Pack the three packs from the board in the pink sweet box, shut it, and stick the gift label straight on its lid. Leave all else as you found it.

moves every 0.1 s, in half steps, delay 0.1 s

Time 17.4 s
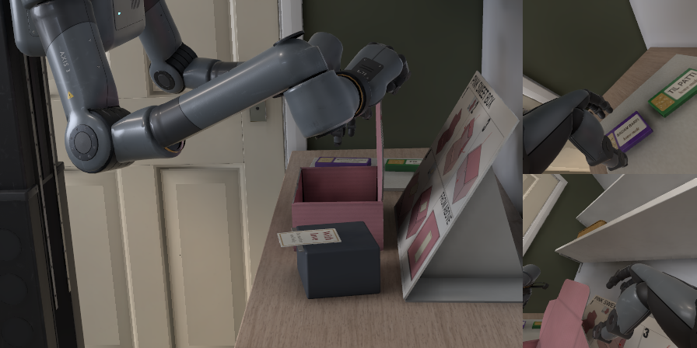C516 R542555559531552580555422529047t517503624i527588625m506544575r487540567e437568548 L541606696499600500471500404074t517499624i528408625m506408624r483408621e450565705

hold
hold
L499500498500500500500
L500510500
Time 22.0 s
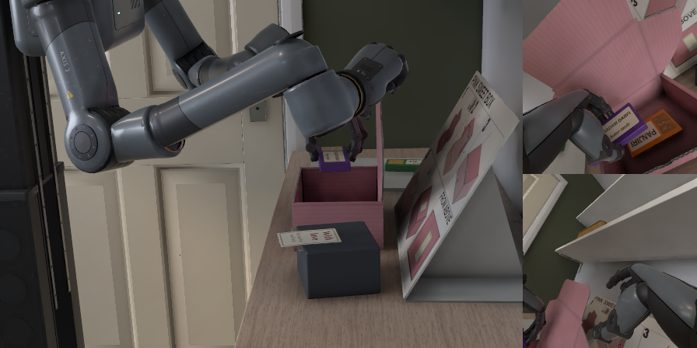C516 R542555559531552580555422529047t517503624i527588625m506544575r487540567e437568548 L529595612499600501400499507050t517487624i527420625m506420624r484420621e464563693

L497504456
L499502481
L499500498500500500500
hold
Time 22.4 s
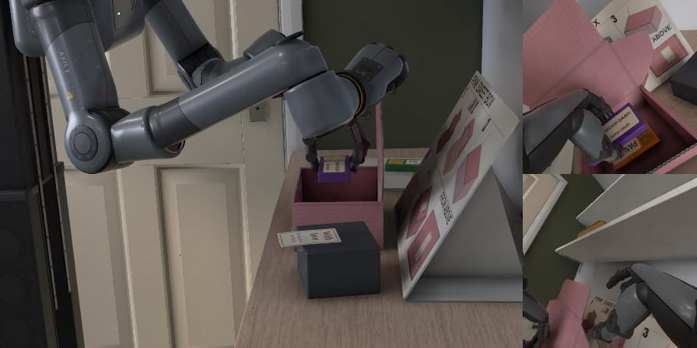C516 R542555558531552580555422529047t517503624i527588625m506544575r487540567e437568548 L528597601500600500401500511050t517487624i527420625m506420624r484420621e467563686

hold
hold
L500520500
L501544502
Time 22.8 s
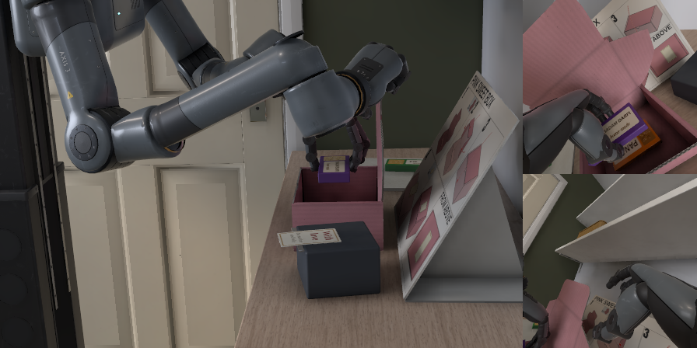C516 R542555559531552580555422529047t517503624i527588625m506544575r487540567e437568548 L528597601500600500401500511050t517487624i527420625m506420624r484420621e467563686

L500558504
L500562504
L501552502
L500540500
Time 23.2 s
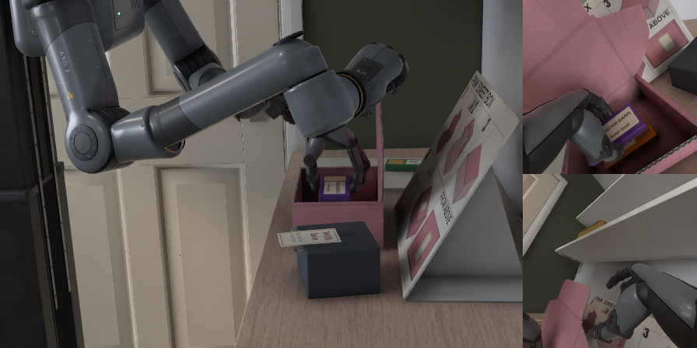C516 R542555559531552580555422529047t517503624i527588625m506544575r487540567e437568548 L528608602500600500401500511050t517487624i527420625m506420624r484420621e464565686

L498530501
L498524501e501498502
L500514500
hold
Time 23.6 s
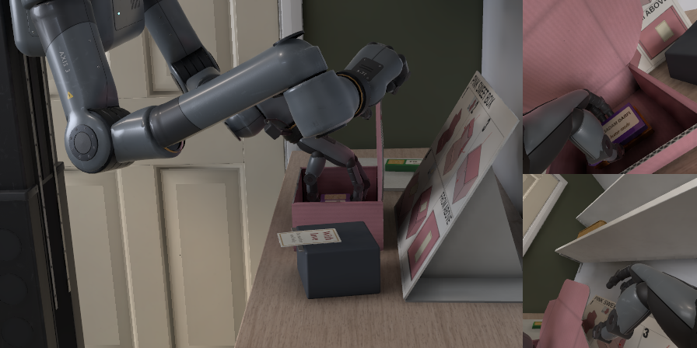C516 R542555558531552580555422529047t517503624i527588625m506544575r487540567e437568548 L528616602500600500401500511050t517487624i527420625m506420624r484420621e463565686

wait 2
Lt500494500i500503500m500501500r500501500
Lt500499500i500501500m500501500r500501500
Lt500501500i500499500m500499500r500499500
Lt500501500i500498500m500498500r500498500
Lt500502500i500497500m500497500r500497500
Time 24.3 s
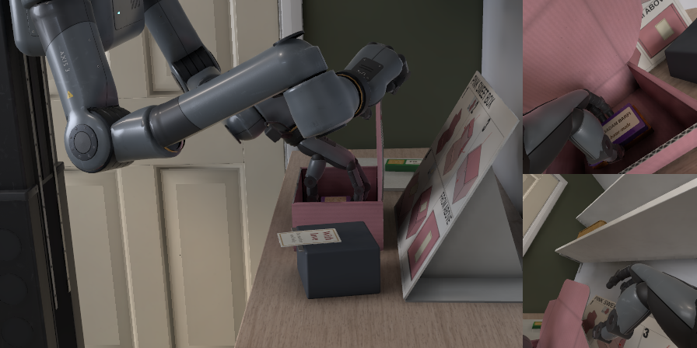C516 R542555559531552580555422529047t517503624i527588625m506544575r487540567e437568548 L528616602500600500401500511053t516489624i527419625m506419625r484419621e463565686

Lt500502500i500497500m500497500r500497500
Lt500507500i501493500m500493500r499492500
hold
hold
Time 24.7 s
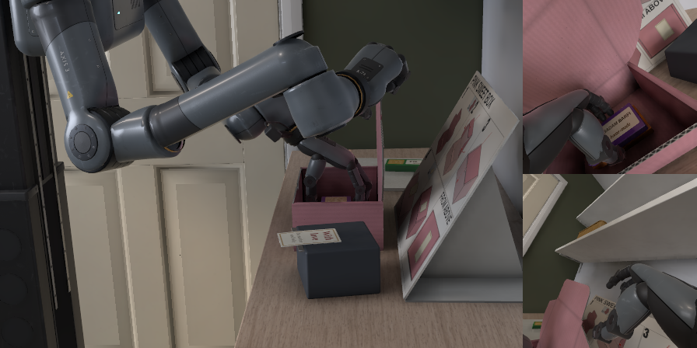C516 R542555558531552580555422529047t517503624i527588625m506544575r487540567e437568548 L528616602500600500401500511063t516493624i527413625m506413625r484413622e463565686

hold
L500486500
L500460500
L500436504
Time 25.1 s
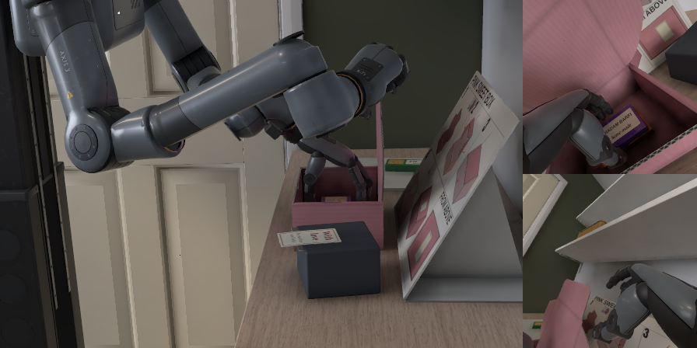C516 R542555559531552580555422529047t517503624i527588625m506544575r487540567e437568548 L528614602500600500401500511068t516496624i527411625m506411625r484410621e463565686

L500416511
L502426540500494500500e505494526
L505456581500482500500e486498550
L505482611501476502500e469500565
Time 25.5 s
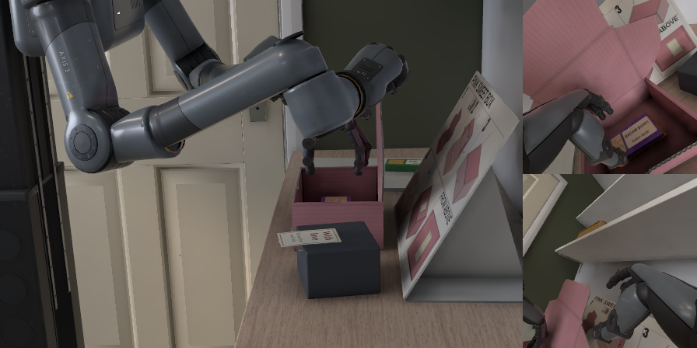C516 R542555558531552580555422529047t517503624i527588625m506544575r487540567e437568548 L528599608500600500400500508069t516496624i527411625m506411625r484410621e464564689

L507494621501474502500e462496570
L507500623500474500500i500499500m500499500
L509500621500474500500
L516502618500474500500
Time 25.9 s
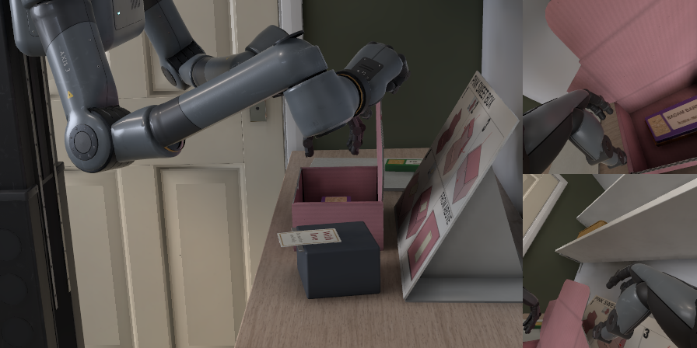C516 R542555559531552580555422529047t517503624i527588625m506544575r487540567e437568548 L530597635500600499401500488069t516496624i527411625m506411625r484410621e456563704

L526504616502474499500e472482551
L537506606503470501500e489484534
L547506587501464502500
L556508571500456500500
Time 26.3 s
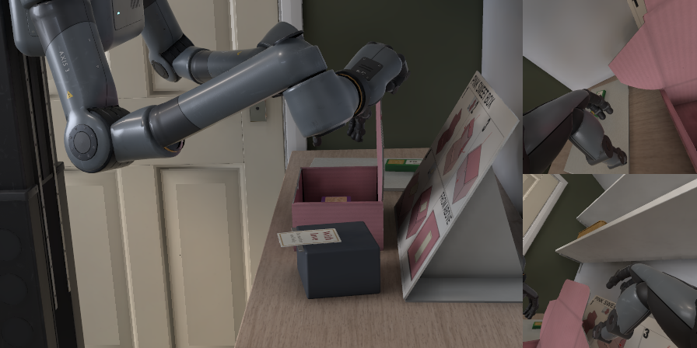C516 R542555559531552580555422529047t517503624i527588625m506544575r487540567e437568548 L536598659499600499406499467069t516496624i527410625m506410624r484410621e449560715

L565510561502452499500
L573510554502450499500
L582510549502450499500
L587512545502450499500e574490451
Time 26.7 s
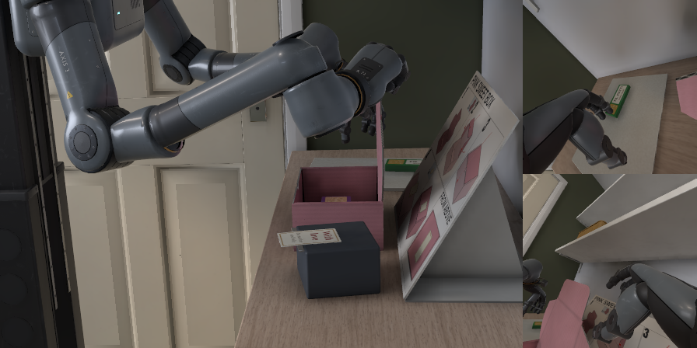C516 R542555558531552580555422529047t517503624i527588625m506544575r487540567e437568548 L551600673499600499424499435069t516496624i527410625m506410625r484410621e456561709

L587514545502450499500e579480449
L587512544502450499500e580472445
L586512541499452498500e582462440
L575508536499458498500
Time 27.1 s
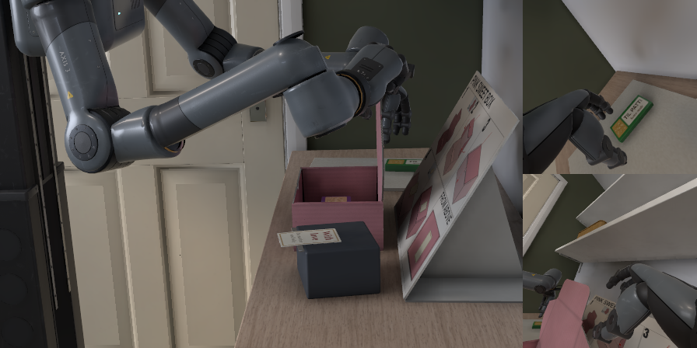C516 R542555559531552579555422529047t517503624i527588625m506544575r487540567e437568548 L570603683499600500454499411069t516496624i527410625m506410624r484410621e473557697

L555506527501470497500
L534504517502480499500
hold
L503498501
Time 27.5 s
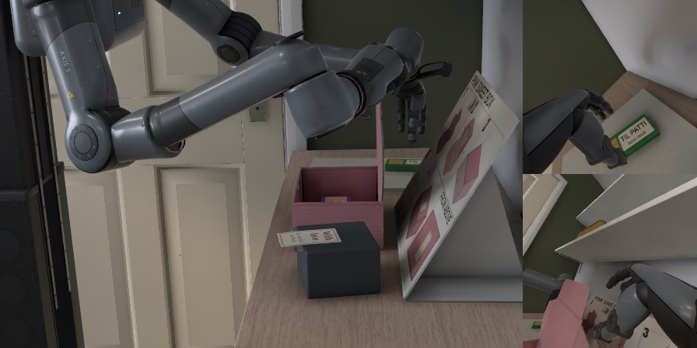C516 R542555558531552580555422529047t517503624i527588625m506544575r487540567e437568548 L580605688499600500473499404069t516496624i527410625m506410624r484410621e486549687

hold
hold
L501524497
L505550496t501499500i500501500m500501500r500501500
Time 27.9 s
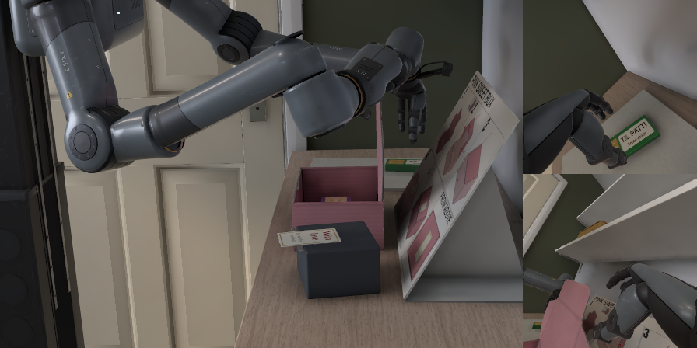C516 R542555559531552580555422529047t517503624i527588625m506544575r487540567e437568548 L580605688499600500473500404069t516496624i527410625m506410624r484410621e486548687

L504558494t501498500
L502552495t500500499i500502500m500502500
L499542498t500500499i500501500m500501500r500502500
L498532501t500495500i500504500m500502500
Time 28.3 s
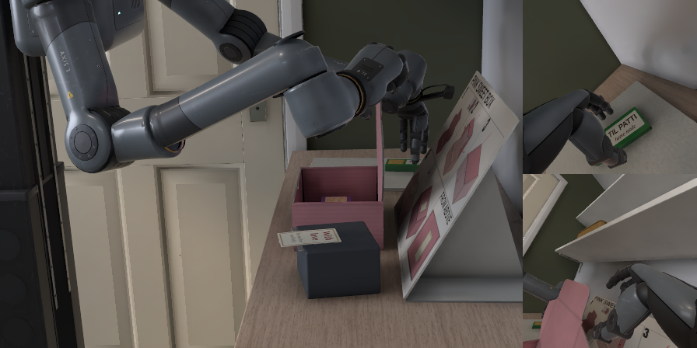C516 R542555558531552580555422529047t517503624i527588625m506544575r487540567e437568548 L581618687499600500473500404067t517495624i527412625m506411625r484411621e488547681

L500518500t500497500i500501500m500501500
Lt500499500
L500500500
hold
Lt500501500
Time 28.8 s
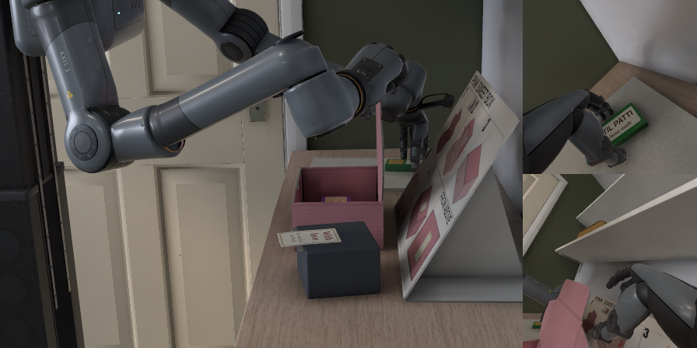C516 R542555558531552580555422529047t517503624i527588625m506544575r487540567e437568548 L581621687499600500473500404064t517493623i527413625m506412625r484413621e489547679

hold
Lt500493500i500505500m500506500r500505500
Lt500488500i499511500m500511500r501510500
Lt500494500i499507500m500508500r501507500
Lt500496500i500502500m500501500r500506500
Lt500492500i500502500m500500499r500504500
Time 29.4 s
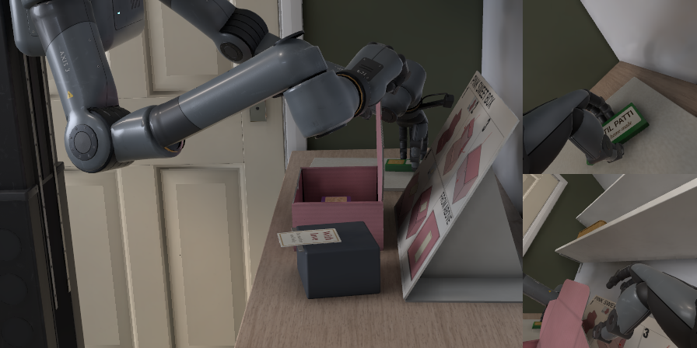C516 R542555559531552580555422529047t517503624i527588625m506544575r487540567e437568548 L581621687499600500473500404048t517485623i526421625m506421625r485421621e489547679

Lt501489499i500504499m500501499
L500486500r500502499
L500462500t500490498i500506499m500504500r500503499
L492440496500502500500
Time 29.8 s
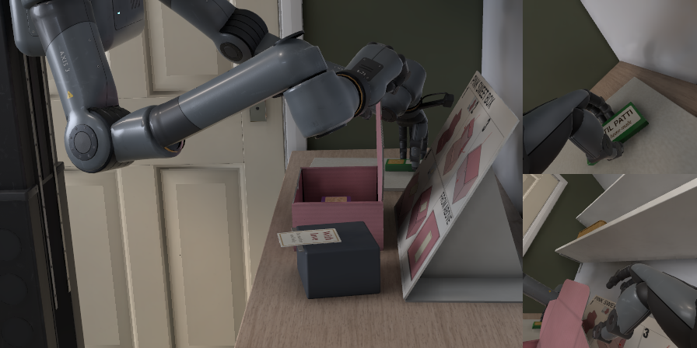C516 R542555558531552580555422529047t517503624i527588625m506544575r487540567e437568548 L581620687499600500473500404046t517483624i527421624m506420624r485422621e488547680

L479428491500508500500r500502500
L461434480500520500500t500490499e456532559
L438456470500536500500
L420474462500548500500
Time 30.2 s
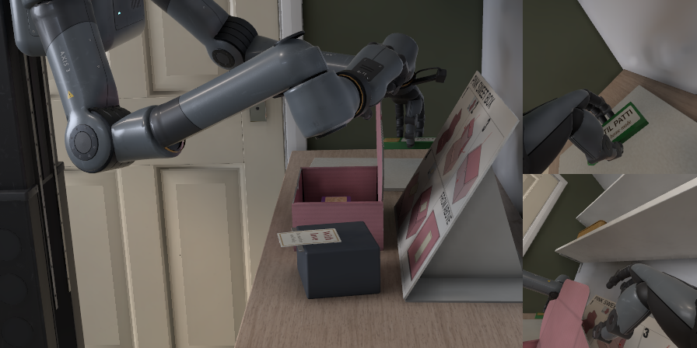C516 R542555558531552580555422529047t517503624i527588625m506544575r487540567e437568548 L577606685500600500466500406045t517483623i526421624m506421624r485422621e482552689

L412480458500550500500
L410480454501550502500
L412482454501550502500
L415484450499552503500e434506552
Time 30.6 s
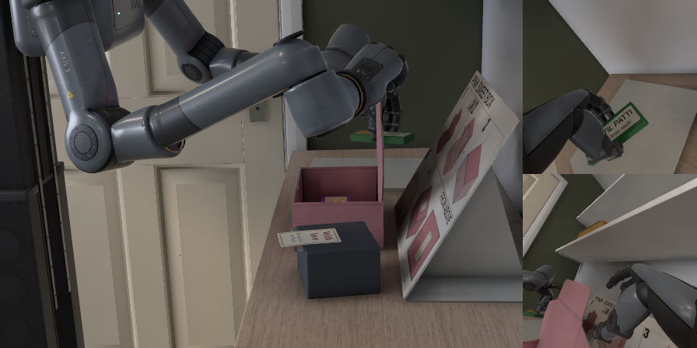C516 R542555559531552580555422529047t517503624i527588625m506544575r487540567e437568548 L558600676500600500435500424045t517483623i526421624m506421624r485422621e464560702

L419484449499550503500e444498551
L428486444500550500500
L437488438500550500500
L446490424499546503500
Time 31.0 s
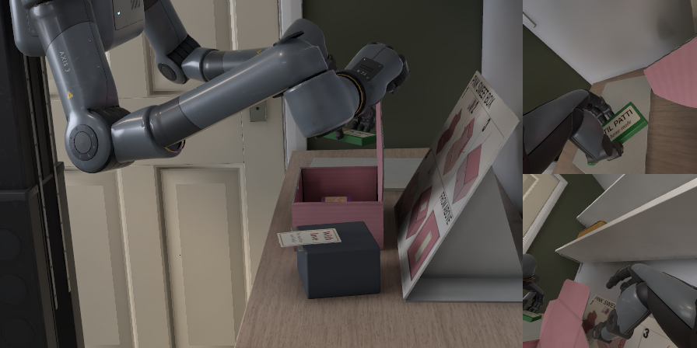C516 R542555559531552580555422529047t517503624i527588625m506544575r487540567e437568548 L541597665500600500411501454045t517483623i526421624m506421624r485422621e452561712

L453492407499538503500
L465496394500532500500e521508471
L478498384500530500500e538510458
L490500380498530501500e546510445
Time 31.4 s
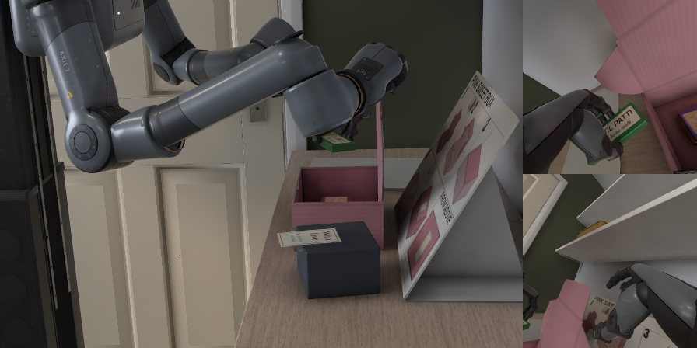C516 R542555559531552580555422529047t517503624i527588625m506544575r487540567e437568548 L530595642500600501401500486045t517483623i526421624m506421624r485422621e454562708

L493500377498530501500e545508438
L493502383500526500500e542504435
L492504386500522500500e538502430
L494504402498516501500e529502436
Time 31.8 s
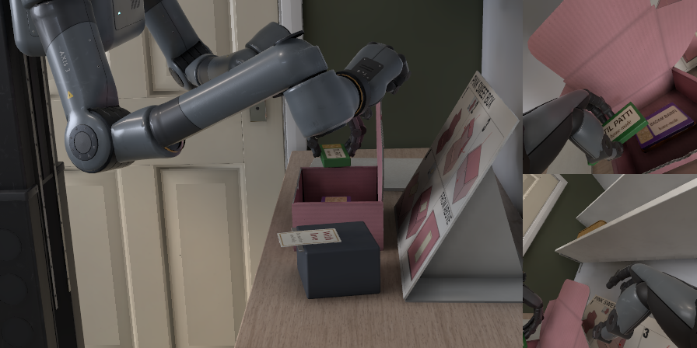C516 R542555559531552580555422529047t517503624i527588625m506544575r487540567e437568548 L529595619500600501400500504045t517483623i526421624m506421624r485422621e462563698

L494506427e519502448
L497506458
L499502485
hold
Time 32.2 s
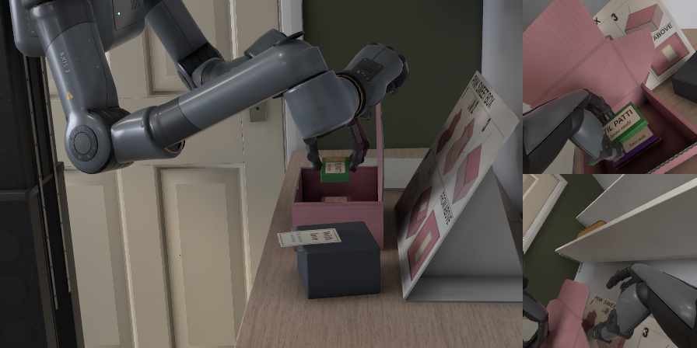C516 R542555558531552580555422529047t517503624i527588625m506544575r487540567e437568548 L528597602499600500401499512045t517483623i526421624m506421624r485422621e466563686

L499498503
hold
L500512500
L500538500
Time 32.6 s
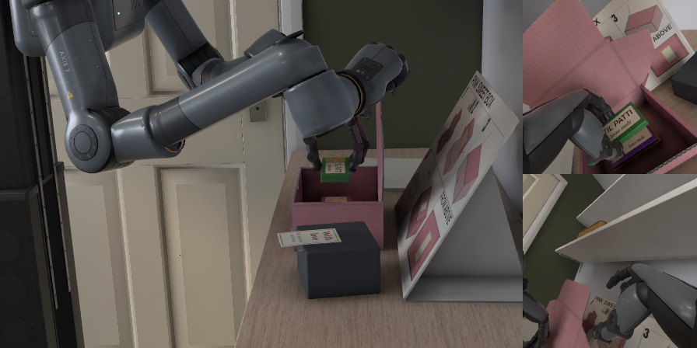C516 R542555559531552580555422529047t517503624i527588625m506544575r487540567e437568548 L528597602500600500401500511045t517483623i526421624m506421624r485422621e466563686

L498552501
L498552501
L500544500
L500536500
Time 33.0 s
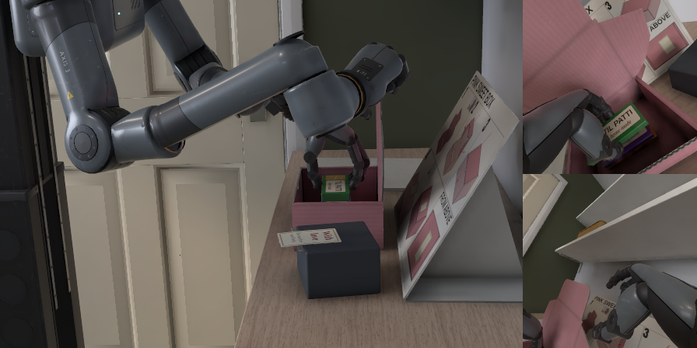C516 R542555559531552580555422529047t517503624i527588625m506544575r487540567e437568548 L528606602499600500401499511045t517483623i526421624m506421624r485422621e464564686

L498524501
L498510501
hold
hold
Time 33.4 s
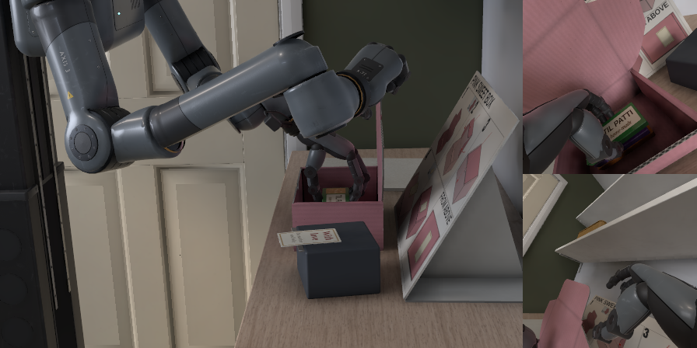C516 R542555558531552580555422529047t517503624i527588625m506544575r487540567e437568548 L528612602500600500401500511045t517483623i526421624m506421624r485422621e463565686

Lt500495500i500503500m500502500r500501500
Lt500501500i500500501m500501500r500501500
L500500500i500499500m500499500r500499500
Lt500501500i500498500m500498500r500498500
Lt500501500i500497500m500497500r500497500
Lt500502500i500497500m500497500r500497500
Lt500508500i501494500m500493500r499493500
Lm500495500
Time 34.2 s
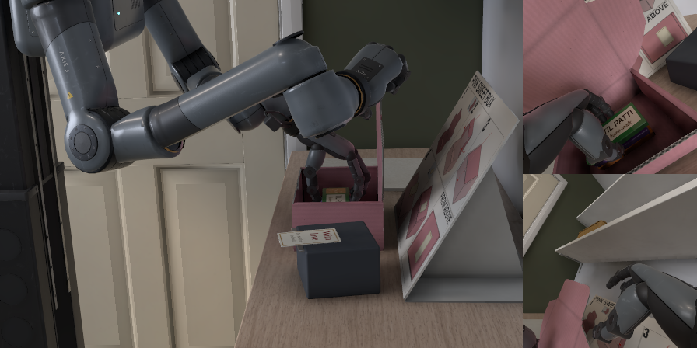C516 R542555559531552580555422529047t517503624i527588625m506544575r487540567e437568548 L528612602500600500401500511051t517486624i527418625m506418625r484419621e463565686

hold
hold
L500486500e507496502
L500462500e511494502
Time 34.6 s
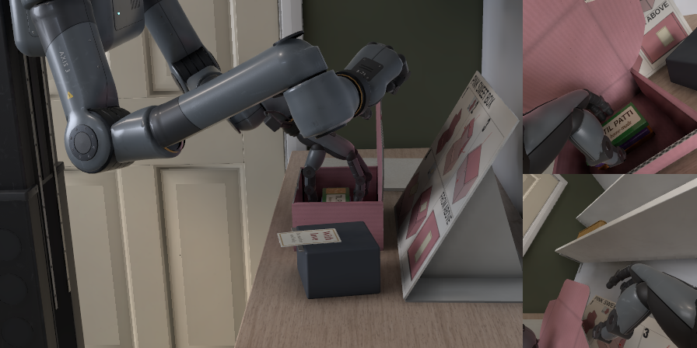C516 R542555559531552580555422529047t517503624i527588625m506544575r487540567e437568548 L528612602499600500401500511063t517493624i527413625m506413625r484414621e463565686

L500438506497502499500e509494512
L498424518494506496500e503494526
L497424531486512490500e489494557
L497434548475522484500
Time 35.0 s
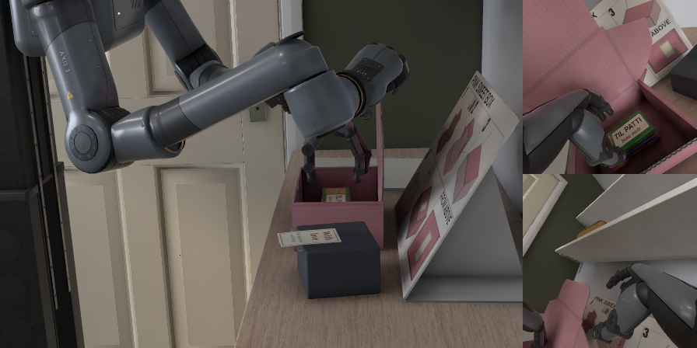C516 R542555558531552580555422529047t517503624i527588625m506544575r487540567e437568548 L528600603501600497401501513063t517493624i527413625m506413625r484413621e465564689

L497440561466530478500
L497444565466532476500
L500448564466532476500
L510450560464532477500
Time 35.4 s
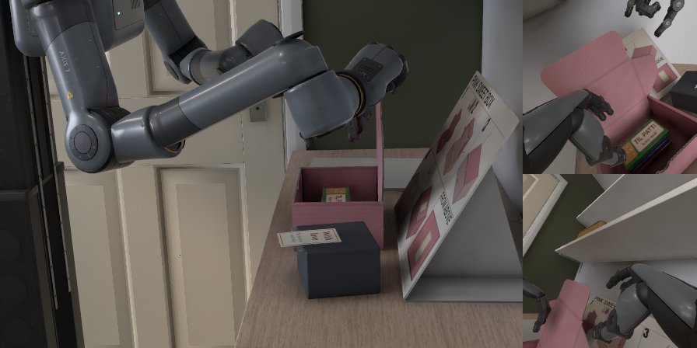C516 R542555559531552580555422529047t517503624i527588625m506544575r487540567e437568548 L528586614513596474407521530063t517493624i527413625m506413625r484413621e456559712

L520450559464532477500
L533446560464530477500
L546446562464530479500
L556448560466532478500
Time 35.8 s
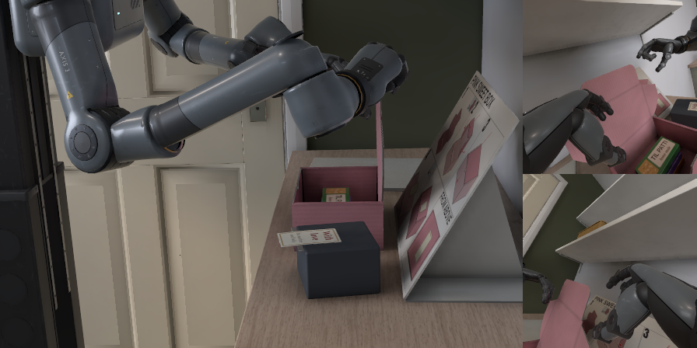C516 R542555558531552580555422529047t517503624i527588625m506544575r487540567e437568548 L532574626520582447422546542063t517493624i527413625m506413625r484413621e448546732

L564450557466530476500
L568450556464530477500e555440511
L559454549470526481500e552464496
L540466534478520487500
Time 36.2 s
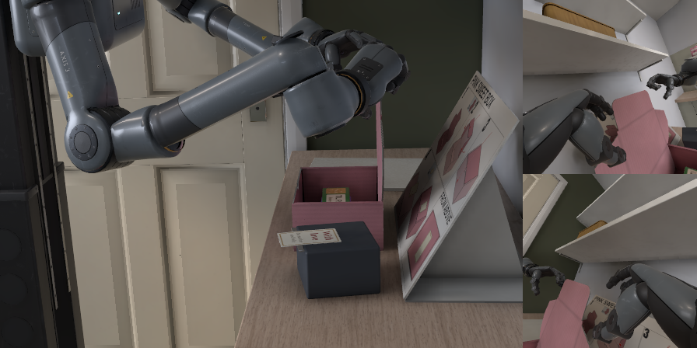C516 R542555559531552580555422529047t517503624i527588625m506544575r487540567e437568548 L545562639517562423442569543063t517493624i527413625m506413625r484413621e458529740

L524478519486514490500
L509490507
hold
hold
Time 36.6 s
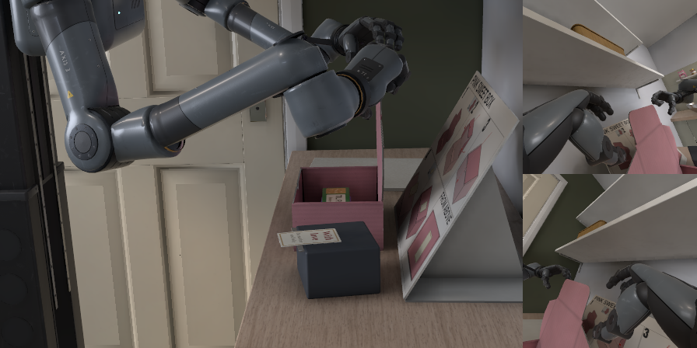C516 R542555559531552580555422529047t517503624i527588625m506544575r487540567e437568548 L551556644513552415452578541063t517493624i527413625m506413625r484413621e464526738

hold
Li500499500
Lt500505501i500495501m500510498r501506499
Lt500512500i501488500m500533480r502527489
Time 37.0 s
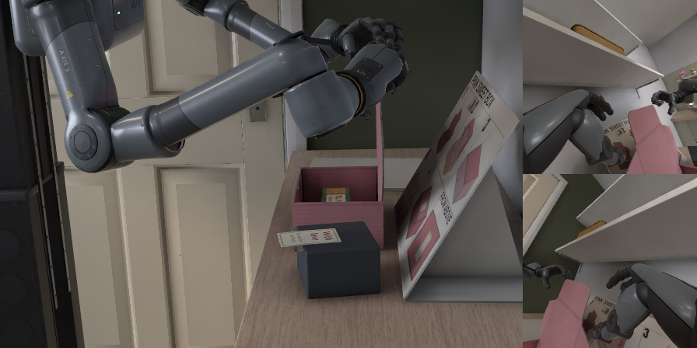C516 R542555559531552580555422529047t517503624i527588625m506544575r487540567e437568548 L551556644513552415452578541064t517494624i527412625m506414625r484414621e464526738

Lt500516498i501486499m500539462r503544467
Lt500514497i501488498m500528460r502536452
Lr501517460
Lt500504499m500503490r500503479
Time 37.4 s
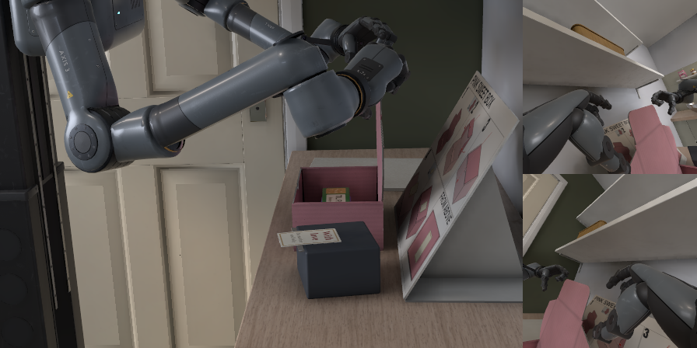C516 R542555559531552580555422529047t517503624i527588625m506544575r487540567e437568548 L551556644513552415452578541068t516511622i529396624m506455584r487459579e464526738

Lm500501494r500500493
Lm500500495
hold
hold
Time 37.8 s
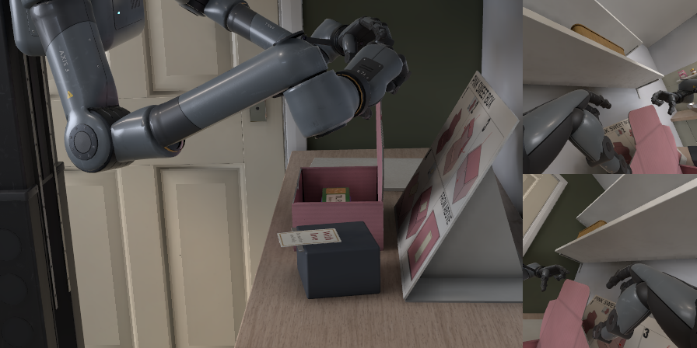C516 R542555559531552580555422529047t517503624i527588625m506544575r487540567e437568548 L551556644513552415452578541071t516513622i529395624m506456575r487460567e464526738

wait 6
R503510520503504503500e485504501 L499510479497498503500t500490502i499508501
R506520538505506507500e475508501 L499520458496494508500t501488502i499513501
R505522543503506507500e477508506 L500522453498494507500i499514501
R505520541e480504503 L501520457500496504500t500494500i499506500
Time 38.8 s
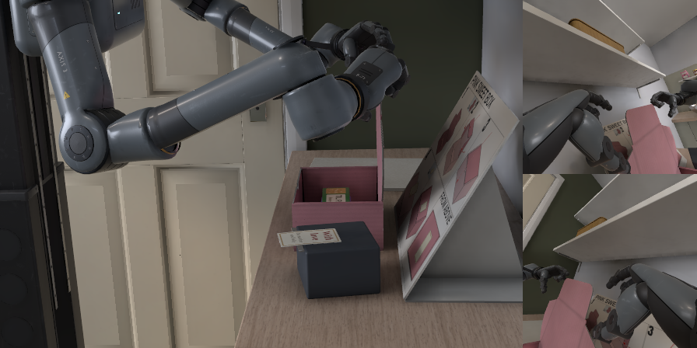C516 R543557563532551580558423527047t517503624i527588625m506544575r487540567e435568548 L551558639513551415449577538059t517505623i528403625m506456575r487460567e464530736

R503518537501502502500e483500494 L500520460501500504500t500495500i500503500
R504518533e488500496 L500518466t500495500i500504500r500500499
R504516528500498500500 L502514470502500499500t500498500i500501500r500500499
R503512525497498499500 L501512474503502497500r500499500
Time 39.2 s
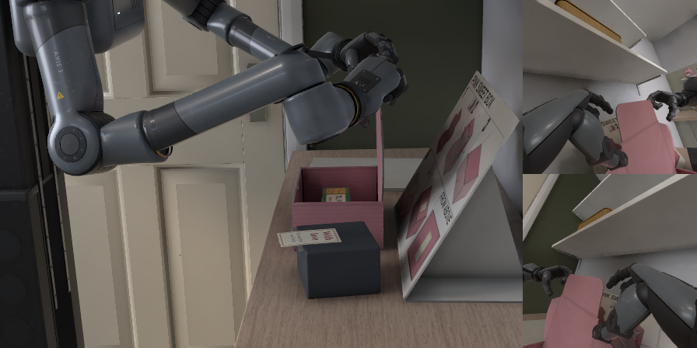C516 R543562571532552579560424525047t517503624i527588625m506544575r487540567e431569548 L551563630512552415447575538047t517497623i527411625m506456575r487460567e467535732

R503510520497498497500 L501510478502504495500r500500501
R504508516498496494500 L500510483500504496500
R504506511498496494500 L501506487500504496500
R502504506499496492500 L502504493499504492500
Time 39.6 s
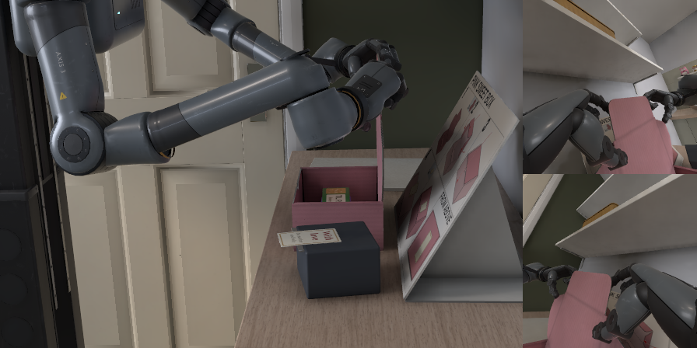C516 R544564576531552579558423528047t517503624i527588625m506544575r487540567e432569549 L551565625512552416450576540047t517497623i527411625m506456575r487460567e469537728

R493504503499492485500 L494504500498508484500
R483502500496486478500 L482502504498514477500
R477502500492482473500 L477500506498518473500
R475502501491480469500 L474502505500520470500
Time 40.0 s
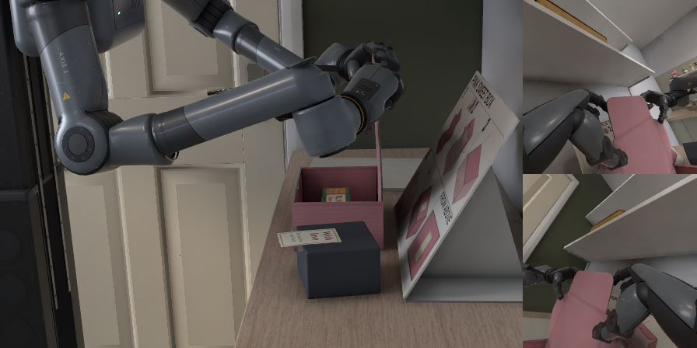C516 R543565576532550581547418532047t517503624i527589625m506544575r487540567e433569550 L550566625512550414461582542047t517497623i527411625m506456575r487460567e470538727

R475502501491478471500i500501500 L474502505502520470500
R475502501490478472500 L476504505503520469500
R477504500489482470500i500500499 L478504504503518469500
R478506499491484469500i500500499 L480504503503516467500
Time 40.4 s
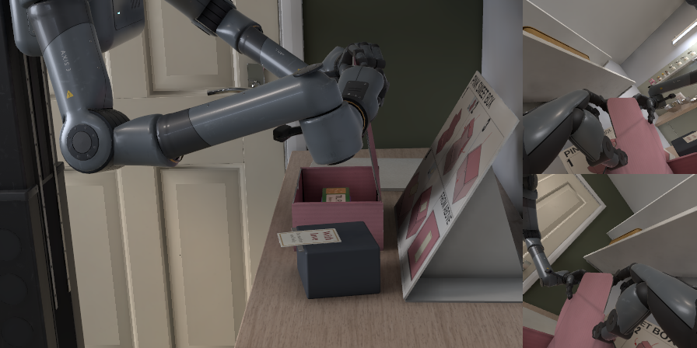C516 R537565577530549582522413544047t517503624i527589625m506544575r487540567e436568548 L544566626511548413488587547047t517497623i527411625m506456575r487460567e472537727

R479508501490488467500t500502500i500498500 L482506503502512465500t499499500
R483508500487490466500t499507500i499493501m500500497r500500498 L484508504504510464500
R483510500487492466500t499507500r500500497 L484510504505508466500
R485512501486494467500t498504500i499494500m500500497r500500497 L486512503506506466500t498500500
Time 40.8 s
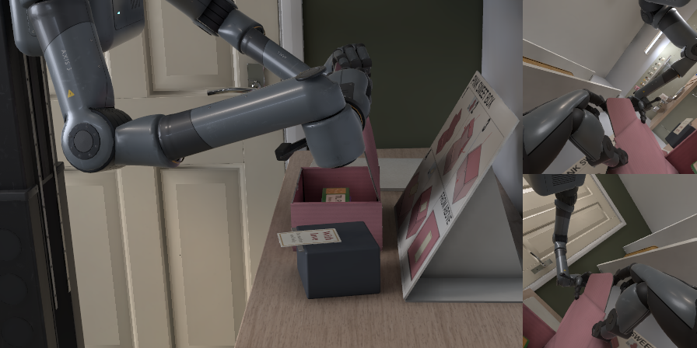C516 R533567577535547581496414552045t519506624i527589625m506544574r487540566e436568547 L540568627515547413516586549046t518496624i527411625m506456575r487460567e473537726

R487512500481494471500t498501500i500496500m500500497r500500497 L489512504511506466500t497501500
R491514499478494474500t498499500i500497500m500500497r500500497 L491512505516504468500
R492514496473498478500t498497500i500498500r500501499 L495512504520502473500t496502500
R494512496470502481500i500498500m500500501 L497512503523498475500i500503501
